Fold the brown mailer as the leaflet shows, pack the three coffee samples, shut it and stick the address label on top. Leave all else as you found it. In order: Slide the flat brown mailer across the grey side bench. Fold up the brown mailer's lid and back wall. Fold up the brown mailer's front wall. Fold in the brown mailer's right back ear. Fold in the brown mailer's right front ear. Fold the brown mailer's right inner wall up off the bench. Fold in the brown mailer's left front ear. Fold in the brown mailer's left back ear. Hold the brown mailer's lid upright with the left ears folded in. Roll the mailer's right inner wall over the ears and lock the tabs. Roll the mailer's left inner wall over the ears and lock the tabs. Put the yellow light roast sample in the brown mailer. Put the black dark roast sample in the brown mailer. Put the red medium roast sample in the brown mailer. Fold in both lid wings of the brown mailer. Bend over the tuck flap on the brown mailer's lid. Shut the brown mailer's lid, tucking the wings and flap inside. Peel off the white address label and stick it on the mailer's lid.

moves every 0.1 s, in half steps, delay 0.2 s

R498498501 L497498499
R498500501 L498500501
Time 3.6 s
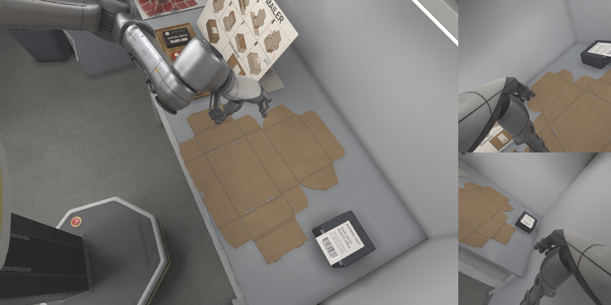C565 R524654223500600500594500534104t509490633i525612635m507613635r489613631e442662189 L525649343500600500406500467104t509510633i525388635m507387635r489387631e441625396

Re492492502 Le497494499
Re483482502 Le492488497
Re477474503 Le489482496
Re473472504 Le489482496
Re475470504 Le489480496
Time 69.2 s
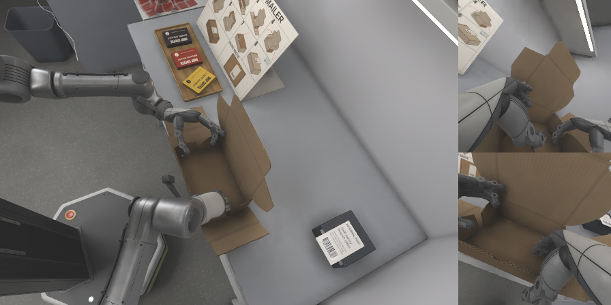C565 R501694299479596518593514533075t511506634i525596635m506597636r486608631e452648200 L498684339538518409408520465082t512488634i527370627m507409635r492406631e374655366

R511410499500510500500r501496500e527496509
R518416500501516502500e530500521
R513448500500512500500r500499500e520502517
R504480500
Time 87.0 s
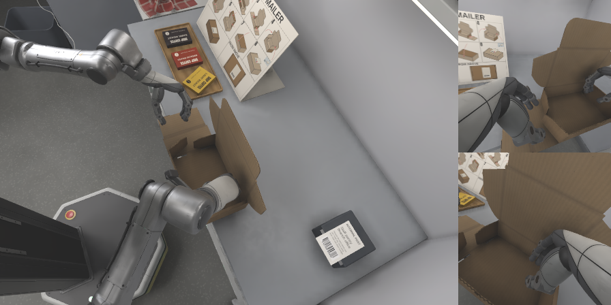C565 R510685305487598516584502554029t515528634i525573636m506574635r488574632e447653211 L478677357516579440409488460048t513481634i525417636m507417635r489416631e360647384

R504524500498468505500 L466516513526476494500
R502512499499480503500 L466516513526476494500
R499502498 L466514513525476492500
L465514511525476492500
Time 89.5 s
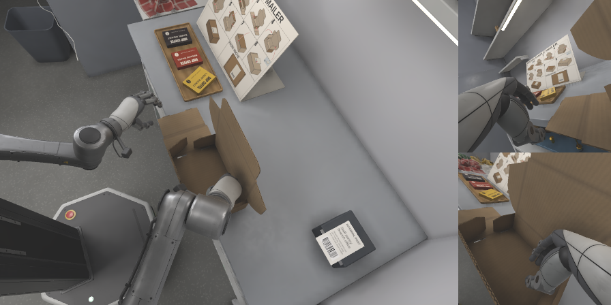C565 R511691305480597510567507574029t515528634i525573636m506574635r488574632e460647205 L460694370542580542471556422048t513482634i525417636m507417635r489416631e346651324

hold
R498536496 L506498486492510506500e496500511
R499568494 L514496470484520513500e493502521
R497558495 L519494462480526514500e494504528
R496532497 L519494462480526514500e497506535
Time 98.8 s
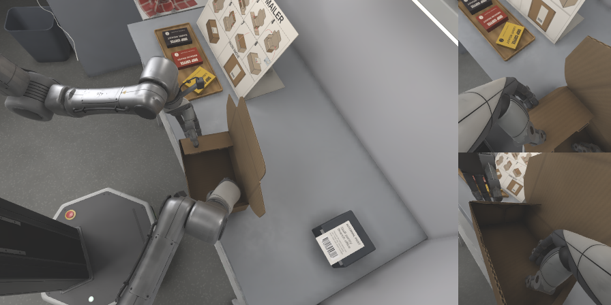C565 R512700305484598513567502574029t515528634i525574635m506573635r488573631e457649206 L496686345538566435505428430055t513486635i525416636m507414635r489416631e392656357

Rr500501501 L504502476537500502500t501495499m500505500e524490530
Rm500501504 L504504478537502502500i500502499e530490528
Rr500502501 L504504480537502502500m500506500e531492513
Rm500503505 L504508482537502502500t500498500i500504500e530494496
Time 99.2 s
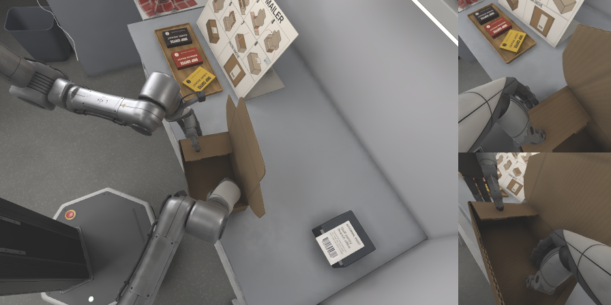C565 R512700305483598512567502574029t515528634i525574635m506572635r489572631e457649206 L497687343538578450506444417052t513483634i525415636m507414635r489416631e395654362

Rr500503501 L504514480536500500500m500506500e527496487
L504516480536500500500
Rm500504505r500503501 L504520482535502503500i500505500
Rr500503501 L504514485523502502500m500506499
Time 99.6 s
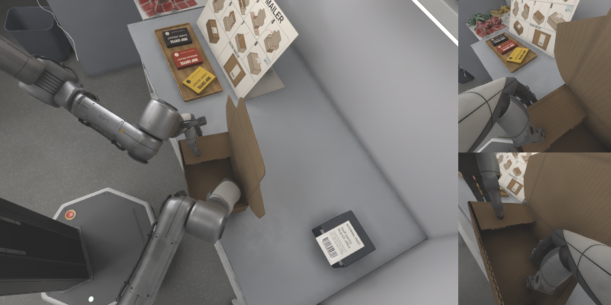C565 R512700305483598512567502574029t515528634i525574635m506572635r489572631e457649206 L497689341536589474507469405049t513481634i525415635m507416636r489416631e401653363

Rr500504501 L502508490509502500500t500500501i500507500
Rm500504505
Rm501505505 Li500508499m499506499
Lt500501500i499508499m499506499
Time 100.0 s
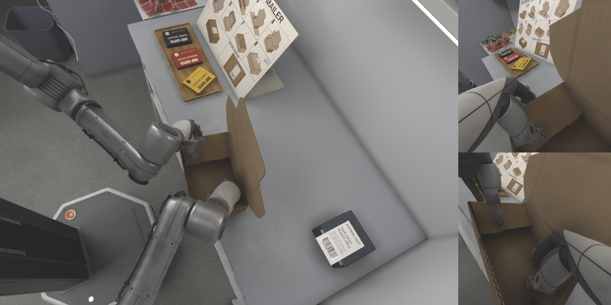C565 R512700305483598512567502574029t515528634i525574635m506572635r489573631e457649206 L497691341535593490507486401049t514480634i525414636m507416636r489416631e405652361

Rr500504501 L506504499500510500500i499509499
L511504508500522500500i499509499
Rm500506505 L528502515498524501500m500505499
L547500514500522500500e528484533
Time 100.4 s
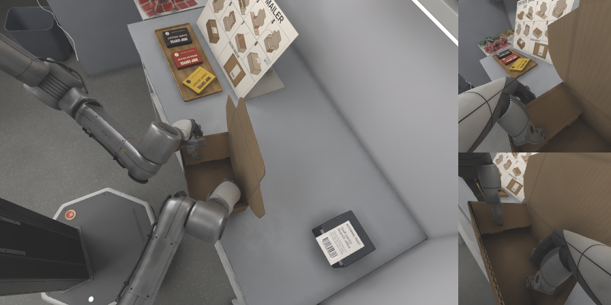C565 R512700305484598512567502574029t515528634i525574635m507573635r489574631e457649206 L497691341535593488503487401049t513483634i524416635m506418635r489416631e405652362

Rr499504501 L540500509499514498500t501496500m501501500e527486522
L521500501m501500500
Lt501495499i501506499m501499500
Rm500506505r500504502 L503498496502502499500t501494499m500498500
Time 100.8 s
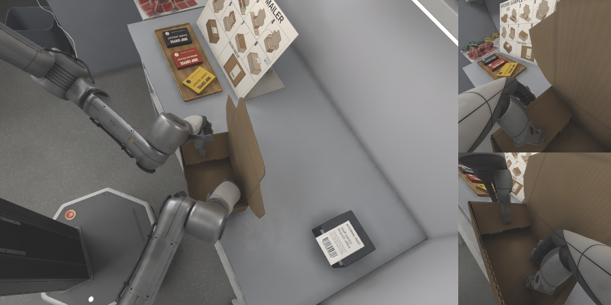C565 R512700305483598512567502574029t515528634i525574635m507573635r489574631e457649206 L504692344533593483491485402049t513485634i524418635m506421635r489416631e409649368

Lm500498500
L504500498t501497500i501504500m500501501r500501500
L504504498504502498500t500499500i501501500m500504500r500504500
Rm499506505 L502508499508502498500i501500500r500505500
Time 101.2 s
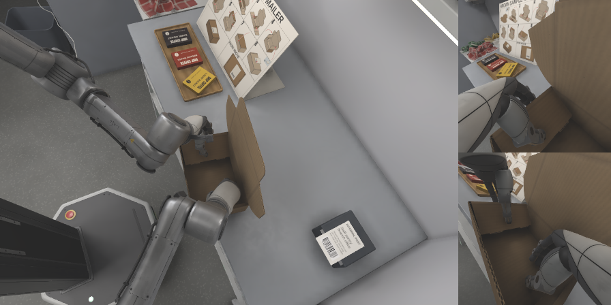C565 R512700305484598512567502574029t515528634i525574635m507573635r489574631e457649206 L504692344532593483491486401049t513483634i524417635m507419635r489417631e409649368

L503514501513502498500t500496500i500502500m500501500r500505500
Rr500503501 L503518501514502497500t501483498i499509499m500503499r500504500
L501520502514502497500t501490499i499506500m500501500
Rm500507505 L501520502515502499500t500493500m500502500r500503500
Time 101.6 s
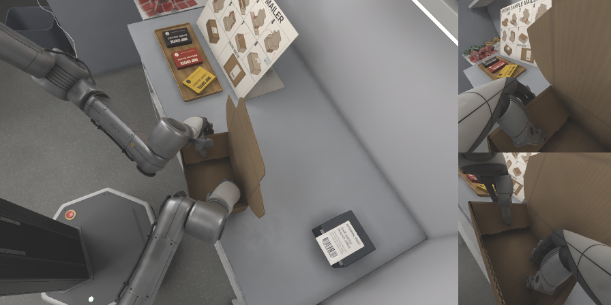C565 R512700305484598512567502574029t515528634i525574635m506573635r489574631e457649206 L504694344534594490490493401044t513481634i525418635m507422635r489423631e409649367

L502518504515500499500t499496500i500506499m500503500r500504500
L502516504514500497500t499495500i500507499m500504500
L500510504511500499500t499493499i500507499m500504500r500503500
Rm499507505 L500506504t499491498i500507499m500504499r500503500
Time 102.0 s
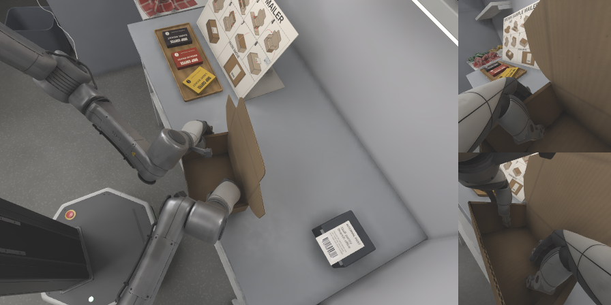C565 R512700305484598512567502574029t515528634i525574635m507573635r489574631e457649206 L505698345534594498490502401035t514475634i524422635m507425635r489426631e410649366

L501504506497502499500t499490498i500508499m500504499r500503500
L502500508491502500500t499490498i500508499r500503500
Rm499507505 L501500511487500502500t499488498i499508499m500503500
Rr500502501 L501500511486500503500t499485497i499508499m500503500r500502500
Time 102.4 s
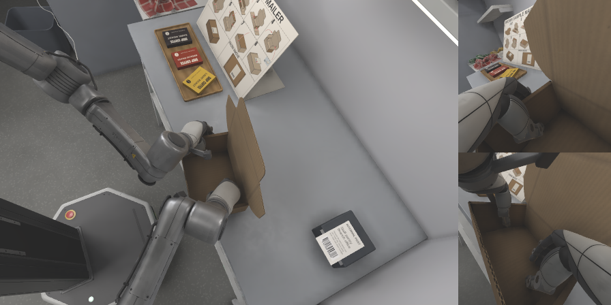C565 R512700305484598512567502574029t515528634i525574635m506574635r489575631e457649206 L505699346535594499490503401028t515472634i525426635m507430634r489430631e410649366

L501498511487500502500t500482496i499508499m500504500r500502500
L503498510487500502500t500481495i500509498m500504499r500503500e496496518
L503498510487500500500t500479494i500509498m500504499
L501498511487502500500t500477493i499510497m500504499r500503500
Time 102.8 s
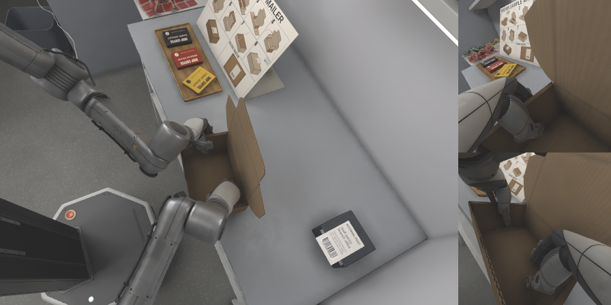C565 R512700305483598512567502574029t515528634i525574635m506574635r488575631e457649206 L505699347533594488490491401024t515472634i524429635m507434634r489433631e408649369

Lt500476493
L501498506498500501500t500474492
Rm500508505 Lt500473492i499509498m500503499
Lt500472491i499510498m500504499
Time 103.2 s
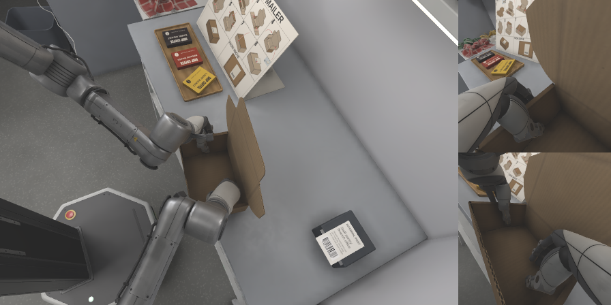C565 R512700305483598512567502574029t515528634i525574635m506574635r488575631e457649206 L505699348533593482490485402023t515473634i524431634m507435634r489436631e407649371

L501498506500502500500t500471490i499511497
Rr500501501 L502498508496502500500t500470489m499505498
L502496508489500501500t500469489i499512496
Lt500468489i499514496m500507498
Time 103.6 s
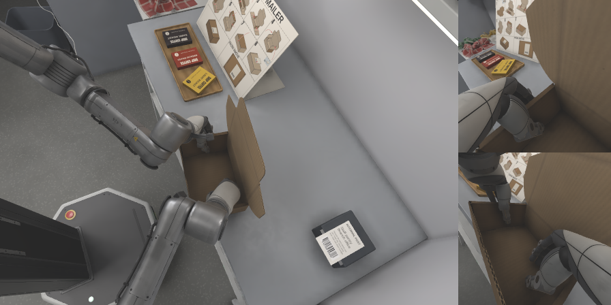C565 R512700305484598512567502574029t515528634i525574635m507574635r489575631e457649206 L505699348533592481490483402021t515471634i524432635m507436634r489436631e407649371

L501496506t499470489i499514495m500507497r500501500
L500496504500502500500t499470489i499516495m500509497r500502500
Lt499470488i498516495m499509496r500503500
L502496504t499470487i498517494m499510496
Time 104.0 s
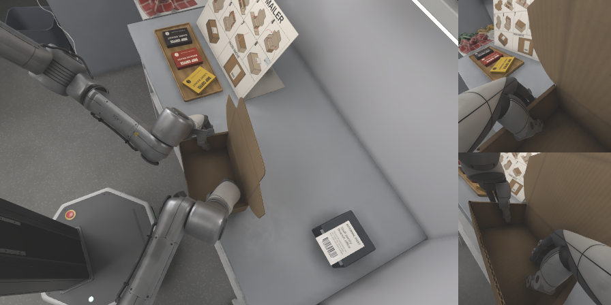C565 R512700305484598512567502574029t515528634i525574635m507573635r489574631e457649206 L505698348532592477490479403014t516465633i525433634m507437634r489437631e406649371

Lt498469487i497518494m500510496r500502500
L501496502496500500500t497474489i497519493m500511496
L502494504489500501500t497473488r500502500
Rm499509505 L502494504491502500500t497471487i498520492m499512495
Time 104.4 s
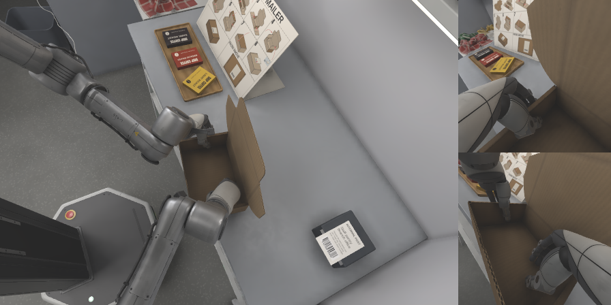C565 R512700305484598512567502574029t515528634i525574635m507573635r489574631e457649206 L505698349532592477490479403006t517460632i525435635m506439634r489440631e406649371

Lt497470486i498519492
Lt497470486
Lt496469485i497518492
Rm500510505 Lt496470486
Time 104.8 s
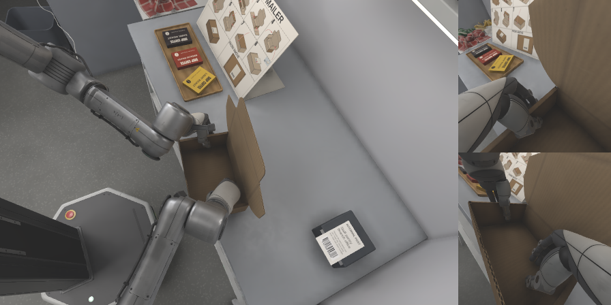C565 R512700305484598512567502574029t515528634i525574635m506573635r488574631e457649206 L505698349532591473490475404006t517461633i525437635m505440634r489441631e406649372

Rr501501501 L501496497504502498500t496470486
L500498496513502498500t495470486m501512494
L499500494519502497500t495470486
L499502494519500497500t494470486m500511494
L501506493517502498500t494470486
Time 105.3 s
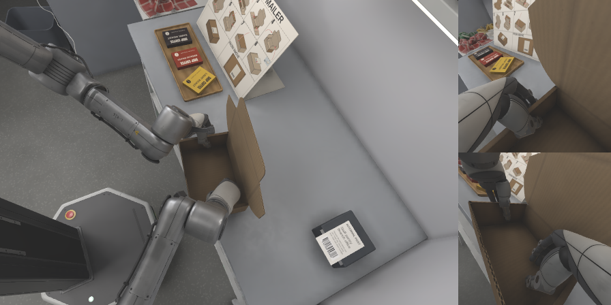C565 R512700305484598512567502574029t515528634i525574635m507574635r489574631e457649206 L505698349532593480490482402006t517461633i526437635m507440634r489441631e407649370

Rr500501501 L502508495514502497500t494471486
L500512496514502497500t493472487e510498497
L500514496513502498500t493472487
Rm499509505 L500514496507502501500t493473487
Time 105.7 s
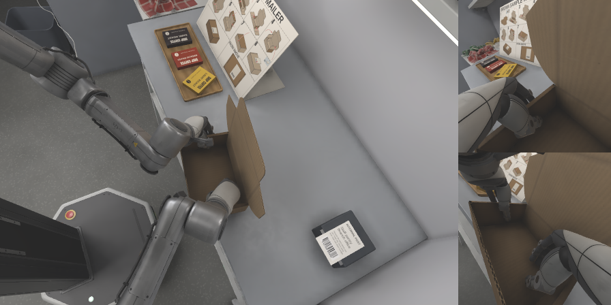C565 R512700305484598512567502574030t515528634i525574635m507574635r489575631e457649206 L505699348534594491490494401005t517460632i526436635m507441634r489441631e408649369

L501514497503502501500t492473487i496520492
Lt492473488
Rr500500501 Lt491474488
R491534496 L500512500t491474488
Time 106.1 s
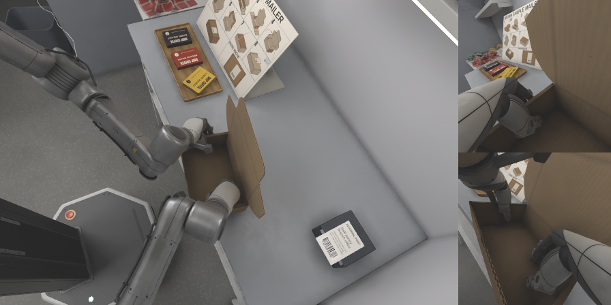C565 R512700305484598512567502574030t515528634i525574635m506574635r489575632e457649206 L505699348535594497490500400004t517459632i525436635m506441634r489441631e410649368

R508526512497496508500m500509505 L509510513500496500500t491474488i498521491
R526516530500490504500 L517508530500490500500t491474488
R538514541500488504500r499504501 L522506540500488500500t491472487i499519492
R542512544500488504500m500516506r499506501 L521506541500488500500t491472487
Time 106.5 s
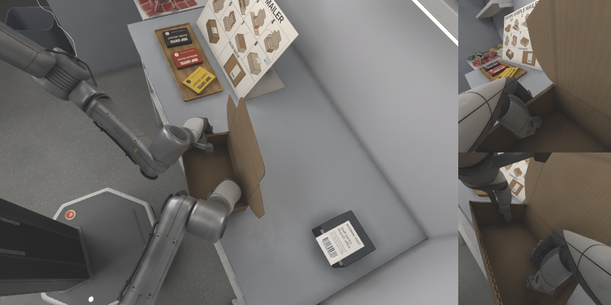C565 R513701307483598512565502576027t515528634i525574635m506569634r489570631e458649207 L506699349536593498492500400004t517460632i523437635m506442633r489441631e410649368

R537514542499486503500m500517506 L518508540500488500500t491472487i499518492
R536514540499486503500m500519506r500507502 L515506539501488502500t491472487
R536514540499488503500m500521506r500507502 L514506538501488502500t491472487i498517492e521490505
R535514538499488503500m500522506r500507502 L514508538500488500500t491472487
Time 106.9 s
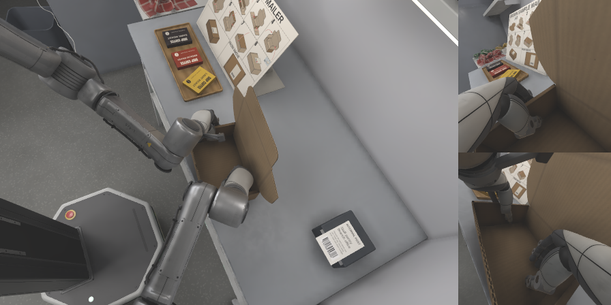C565 R522701316482598511558502582026t515528634i525574635m506567634r488571630e470646214 L511699358536593501501500400004t517460632i524437635m506442633r489441631e414648368

R522514527m501523505r500508502 L509506527500492500500t491472487
Rm501523505 Lt491472487
Rm501523505r500507502 Lt491472487i497517493
Lt491473487
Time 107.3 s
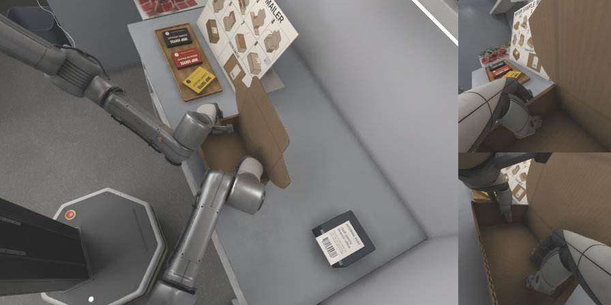C565 R528700322481598509553502585028t515528634i525574635m506571635r489573631e479643222 L514699364535593503509500400004t517460632i525437635m506441633r489441631e417646368

Rm500520505 Lt497479491i498514494m500508496
Rr499505501 L499502503504506503500t497492497i500506498m500503498
L503498501506514504500t500501500i501500500m499500500
L503492501501512502500m499500500r500499500
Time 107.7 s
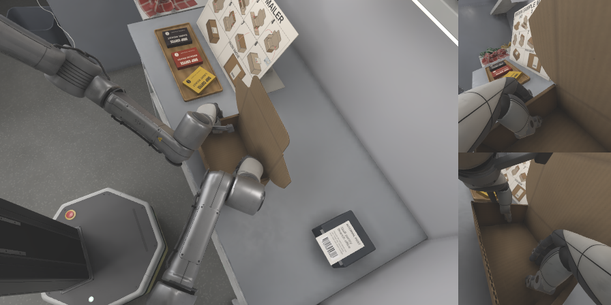C565 R528700322482598510553501585030t515528634i525574635m507575635r489575632e479643222 L514699364535593504508501400004t517459632i525436635m507441634r489441631e418646368

R496514500m500517504r500503501 L501486502494506501500t500501500i500500499m500499500r500498500
R496496500m500516504r500502501 L500462500493508504500r500498500
R497472499m500515504r500501501 L500434500495514507500t500502500i500499500m500497500r500497500e503488532
R496444497m500508502r500497499 L499420503496518509500t499507500i500495500m500491500r500492500e508482538
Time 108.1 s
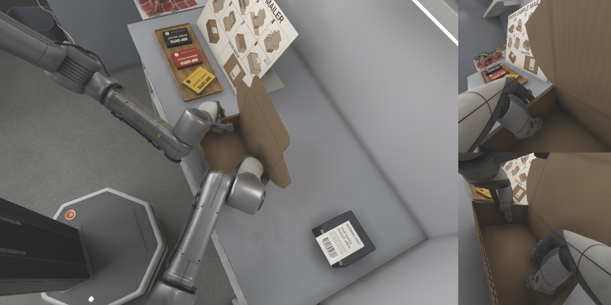C565 R528700322481598510553502585034t515528634i525574635m507582637r488578632e479643221 L515695364533594500500500400010t517462632i525433635m507439634r489440631e417645372

R493424495m500494499r500496499 L497420504496520509500t498512501i499489500m500486501r500491500e510480538
R489416492m500485497 L489446510499526507500t497515501i499487500m500486501r500486500
R489420492m500486496 L481476516502532504500t498513501i500488500m500487501r500489500
R495444485501512502500m500491497 L479494520503536501500t498511500i500490500m500489500r500488500
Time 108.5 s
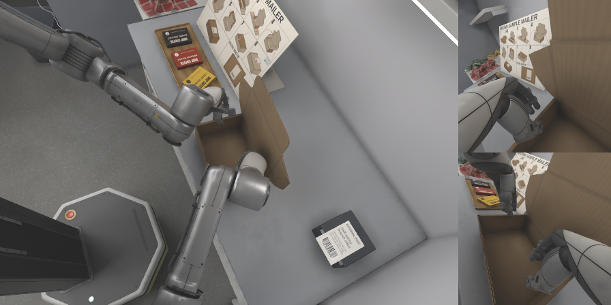C565 R527688322481598509553502585036t515528634i525574635m507586639r488575632e481641219 L515680364528596493487497401028t515471633i525425635m507428635r489431631e418643378

R498472479502526504500 L479496521504538500500t498510500i500490500m500489500r500486500
R498486474504534504500 L478496522504536500500t498510500i500490500m500489500r500485500e465478560
R498488474506534504500 L477496521503536501500t498510500i500489500m500489500r500486500e466474562
R497490472504534503500 L479496520503536501500t498511500i500489500m500489500r500488500e466472557
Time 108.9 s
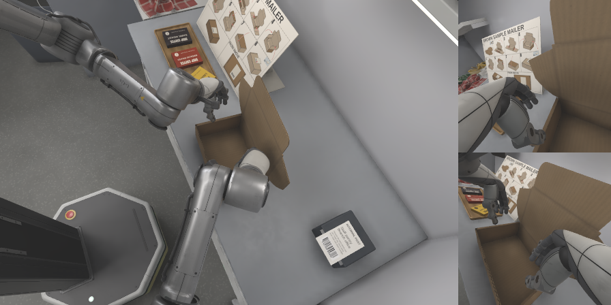C565 R527677318481597513563502577030t515528634i525574635m507574635r488575632e480640215 L511679368524597489461500408058t513486633i525411635m507413635r489414631e411640389

R497490472504534503500 L479496520503536501500t498511500i500489500m500489500r500489500
R498488474504534503500 L479494520503536501500t499509500i500492500m500491500r500492500
R496490475504534503500 L479494521503536501500i500496500
R496488475504534503500 L485498523503536501500
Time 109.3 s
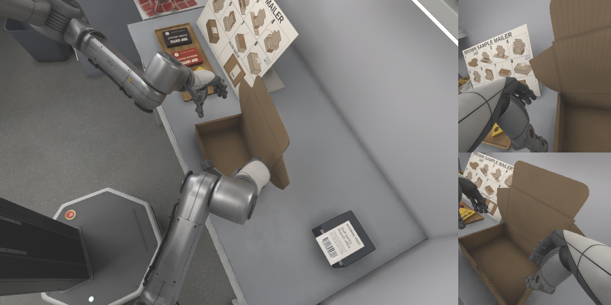C565 R527675312483596522581501559030t515528634i525574635m507574635r488575632e470645213 L506678372519597486437502422086t510500634i525397635m507399635r489398631e403634402

R498488470505534502500 L488502526503538501500e476456550
R504480455511532504500 L491504527502538499500e480452550
R509472437516528505500 L492506529502536499500
R512470429521526505500 L492506529503536501500
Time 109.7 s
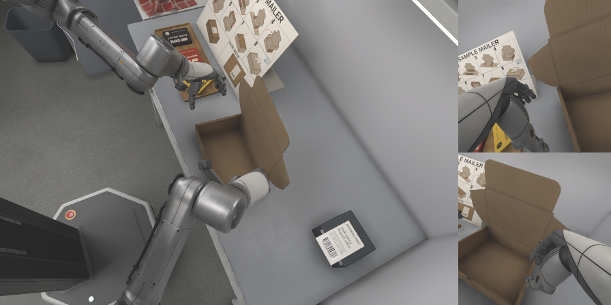C565 R527672306487594530593501536030t515528634i525574635m507574635r488575632e460650214 L503678377514598484418503443092t510503633i525394635m507395635r489395631e397626413

R512470431521526505500e464500464 L495504530503536501500
R506480454513518503500 L493504530503536501500
L493506530503536501500
L493506530503536501500
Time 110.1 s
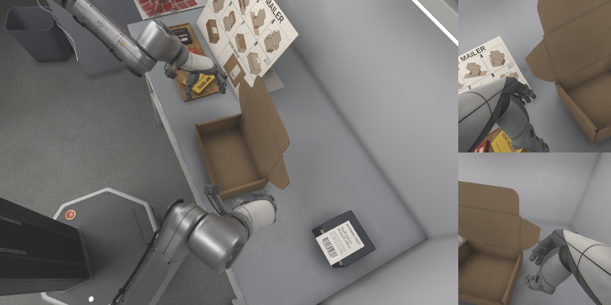C565 R530665292491588546599501517030t515528634i525574635m507574635r488575632e451651207 L501680384509598483405503468092t510503634i525394635m507395635r489395631e394616422

L495506530503536501500
L495506530503536501500
L492506529503536501500
L492504529503536501500
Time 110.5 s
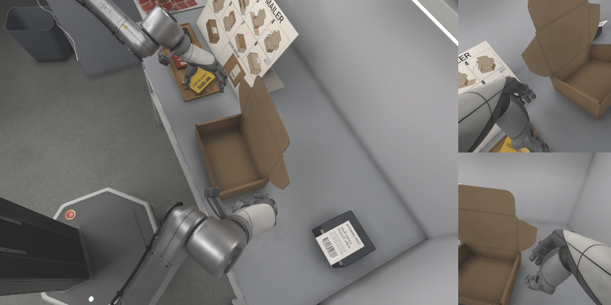C565 R530665292491588546599501516030t515528634i525574635m507574635r488575632e450651206 L500681390504599484400503495092t510503634i525394635m507395635r489395631e394605428

L494504528503534501500
L496502520503520501500
hold
hold
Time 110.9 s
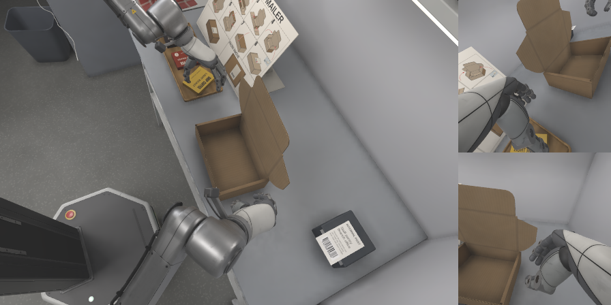C565 R530665292491588546599501516030t515528634i525574635m507574635r488575632e450651206 L498683397500599486402503521092t510503634i525394635m507395635r489395631e400592433

L498496496500500500500
hold
hold
L498498496
